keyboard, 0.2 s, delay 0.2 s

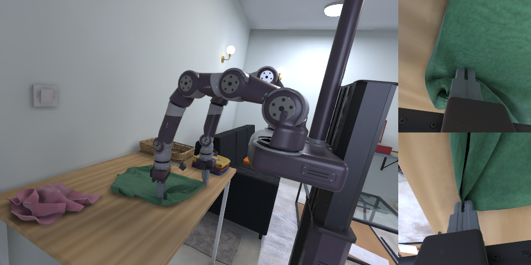R 98 438 932, 13 99 -3, -89 13 44, 3. L -102 442 757, 7 100 -1, 15 0 99, 3. Base. Camera 463, 3 19 98, 99 -14 0

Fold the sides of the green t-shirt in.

L> d4 r16 s6 j2 z2
